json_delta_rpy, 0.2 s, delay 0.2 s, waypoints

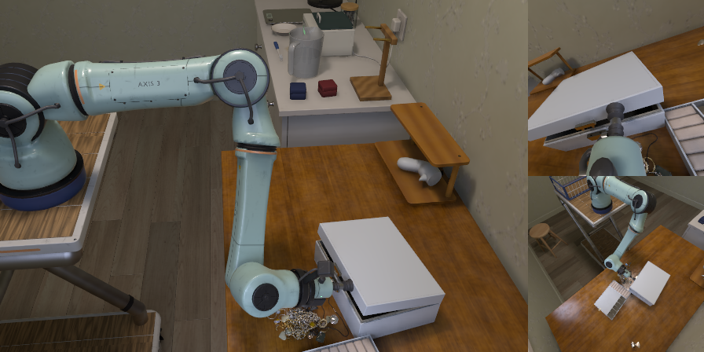R 867 -287 96, 94 19 -28, 16 -98 -14, 0. Camera 646 -889 840, 7 79 -61, 100 -9 0

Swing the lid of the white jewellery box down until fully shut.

{"arm": {"position": {"x": -3.3, "y": -1.4, "z": -27.1}, "rotation": {"roll": 1.2, "pitch": -4.7, "yaw": -0.2}}}
